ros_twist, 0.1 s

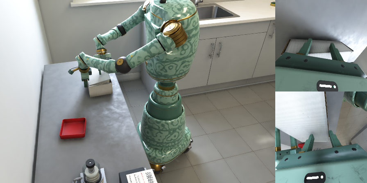R 425 -40 878, -4 53 -85, -100 -9 -2, 50. L 559 -32 826, 6 -31 -95, 6 -95 31, 60. Base. Camera 474 1347 1705, -16 -80 -58, -98 19 0

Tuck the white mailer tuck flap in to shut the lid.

right_twist: {linear: {x: -0.006, y: 0.001, z: -0.050}, angular: {x: -0.03, y: 0.48, z: -0.01}}
right_gripper: {position: 0.050}
left_twist: {linear: {x: 0.000, y: 0.000, z: 0.000}, angular: {x: 0.00, y: 0.00, z: 0.00}}
left_gripper: {position: 0.060}
cmd_vel: {linear: {x: 0.000, y: 0.000}, angular: {z: 0.00}}
